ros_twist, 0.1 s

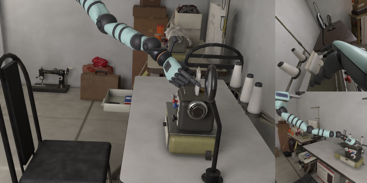R 598 -612 362, 86 -7 -50, -12 -99 -7, 69, tips 15 -12 123, 25 100 126, 5 43 73, -11 40 64, -27 38 58. Base. Camera 409 -1767 742, -2 94 -35, 100 4 4

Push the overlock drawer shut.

twist: {linear: {x: 0.000, y: 0.000, z: 0.000}, angular: {x: 0.00, y: 0.00, z: 0.00}}
gripper: {position: 0.068}
thumb: {thumb_x: 0.000, thumb_y: 0.000, thumb_z: 0.000}
index: {index_x: 0.000, index_y: 0.000, index_z: 0.000}
middle: {middle_x: 0.000, middle_y: 0.000, middle_z: 0.000}
ring: {ring_x: 0.000, ring_y: 0.000, ring_z: 0.000}
little: {little_x: 0.000, little_y: 0.000, little_z: 0.000}
cmd_vel: {linear: {x: 0.000, y: 0.000}, angular: {z: 0.00}}
